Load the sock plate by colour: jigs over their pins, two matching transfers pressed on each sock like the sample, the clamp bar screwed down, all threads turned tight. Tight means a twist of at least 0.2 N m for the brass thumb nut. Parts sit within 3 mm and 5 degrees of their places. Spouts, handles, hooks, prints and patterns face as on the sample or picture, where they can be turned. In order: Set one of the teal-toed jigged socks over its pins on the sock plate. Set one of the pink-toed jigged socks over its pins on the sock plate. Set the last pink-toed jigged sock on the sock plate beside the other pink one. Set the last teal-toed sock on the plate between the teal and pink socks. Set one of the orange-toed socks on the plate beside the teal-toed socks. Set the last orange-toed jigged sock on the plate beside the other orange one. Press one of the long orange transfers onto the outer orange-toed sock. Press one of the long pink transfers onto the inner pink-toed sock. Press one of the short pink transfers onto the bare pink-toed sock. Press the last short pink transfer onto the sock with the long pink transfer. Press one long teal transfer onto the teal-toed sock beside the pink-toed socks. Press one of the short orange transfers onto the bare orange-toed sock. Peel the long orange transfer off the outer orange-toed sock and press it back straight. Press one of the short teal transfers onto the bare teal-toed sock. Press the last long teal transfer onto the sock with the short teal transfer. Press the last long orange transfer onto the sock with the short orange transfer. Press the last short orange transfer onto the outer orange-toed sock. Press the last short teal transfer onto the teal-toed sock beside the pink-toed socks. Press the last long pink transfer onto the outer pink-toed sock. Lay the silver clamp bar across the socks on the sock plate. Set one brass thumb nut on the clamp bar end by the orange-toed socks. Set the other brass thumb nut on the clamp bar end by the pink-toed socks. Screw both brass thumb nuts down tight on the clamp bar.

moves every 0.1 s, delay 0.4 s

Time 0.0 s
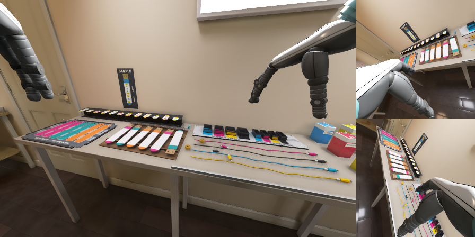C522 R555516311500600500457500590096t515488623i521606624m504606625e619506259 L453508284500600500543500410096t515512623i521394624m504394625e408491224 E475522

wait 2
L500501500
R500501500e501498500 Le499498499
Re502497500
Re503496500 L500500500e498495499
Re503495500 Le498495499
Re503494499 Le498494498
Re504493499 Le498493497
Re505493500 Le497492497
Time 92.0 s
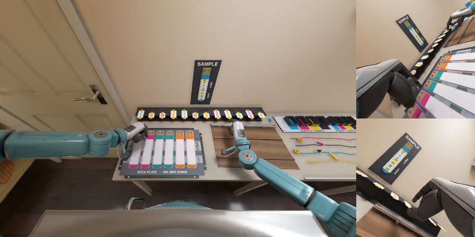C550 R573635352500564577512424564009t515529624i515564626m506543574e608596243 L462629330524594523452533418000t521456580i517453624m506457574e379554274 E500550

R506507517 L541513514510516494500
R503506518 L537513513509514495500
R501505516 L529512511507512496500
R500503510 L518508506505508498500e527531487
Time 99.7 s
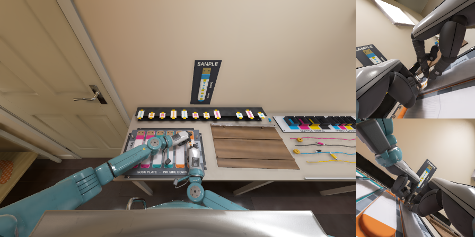C550 R518648322500564577513424564000t515539624i517550625m506544566e575612236 L516651336551581529430559459000t521456580i517453624m506457574e425603267 E500550

hold
Rt501504499i500497499
Rt500501500i500499500
R500499500t500499500i500501500 Li500503499
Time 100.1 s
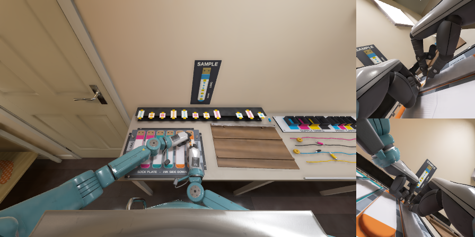C550 R518648323500564577513424564000t515539624i517550625m506544566e575612236 L516652336552580530431560460000t521456580i517450625m506457574e426604265 E500550

Rt500499500
Rt500498500i500502501
Rt500497500i499503501 Li501504499
Rt500494500i499507500m500500501
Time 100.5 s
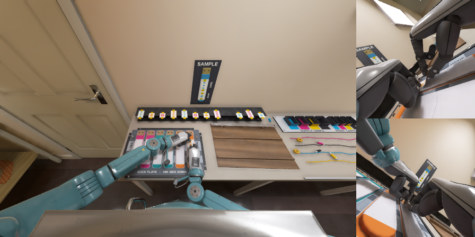C550 R518648323500564577513424564000t515538624i517551625m506544566e575612236 L516652336552580530431560460000t521456580i517450625m506457574e426604265 E500550

Rt500492500i499508500m500499504 Li501505498
Rt500492499i499507499m500500506 Li501506498
Rt501494500m500500505
Rt501496500m500499503 Li501508497
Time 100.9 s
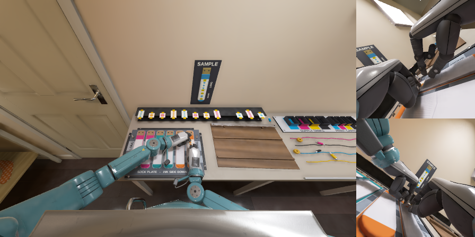C550 R518648322500564577513424564000t515535624i516554626m506544566e575612236 L516652336552580530431560460000t521456580i517449625m506457574e426604265 E500550

R499499500t501497500i500501500m500500502 Li501507498
R499499500
R500498500t500499500m500500501
Rt500502500 Li501508497
